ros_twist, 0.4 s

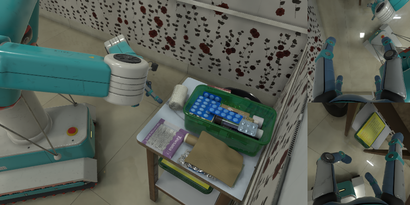R 484 -104 420, 30 -32 -90, -74 -67 -1, 46, tips 0 -30 111, 90 0 114, 0 30 111, -93 0 112. L 410 146 811, 0 0 -100, 0 -100 0, 126, tips 0 73 123, 73 0 123, 0 -73 123, -73 0 123. Camera 423 -684 1027, 12 67 -73, 98 -19 -2

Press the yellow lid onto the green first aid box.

right_twist: {linear: {x: 0.039, y: -0.050, z: -0.226}, angular: {x: -0.25, y: -0.23, z: 0.07}}
right_gripper: {position: 0.046}
right_thumb: {thumb_x: 0.000, thumb_y: 0.000, thumb_z: 0.000}
right_index: {index_x: -0.001, index_y: 0.000, index_z: 0.002}
right_middle: {middle_x: 0.000, middle_y: 0.000, middle_z: 0.000}
right_ring: {ring_x: 0.000, ring_y: 0.000, ring_z: 0.000}
left_twist: {linear: {x: 0.000, y: 0.000, z: 0.000}, angular: {x: 0.00, y: 0.00, z: 0.00}}
left_gripper: {position: 0.126}
left_thumb: {thumb_x: 0.000, thumb_y: 0.000, thumb_z: 0.000}
left_index: {index_x: 0.000, index_y: 0.000, index_z: 0.000}
left_middle: {middle_x: 0.000, middle_y: 0.000, middle_z: 0.000}
left_ring: {ring_x: 0.000, ring_y: 0.000, ring_z: 0.000}
